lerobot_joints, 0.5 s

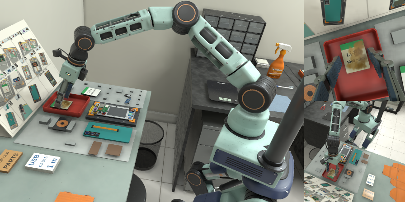R joints 7 56 49 70 -51 52 26, 705 223 857, 33 12 -94, 34 -94 0, 64. Torso joints 253. Base. Camera 51 847 1444, 33 -77 -55, -88 -46 11
{"j1.pos": 7.4, "j2.pos": 56.1, "j3.pos": 48.7, "j4.pos": 70.2, "j5.pos": -50.6, "j6.pos": 52.3, "j7.pos": 25.9, "grip.pos": 46, "t1.pos": 253.4, "forward.pos": 0.0, "left.pos": 0.0, "turn_left.pos": 0.0}

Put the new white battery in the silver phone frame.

{"j1.pos": 17.7, "j2.pos": 49.7, "j3.pos": 51.6, "j4.pos": 79.1, "j5.pos": -48.0, "j6.pos": 51.3, "j7.pos": 23.8, "grip.pos": 46, "t1.pos": 253.6, "forward.pos": -0.2, "left.pos": 0.0, "turn_left.pos": 0.0}
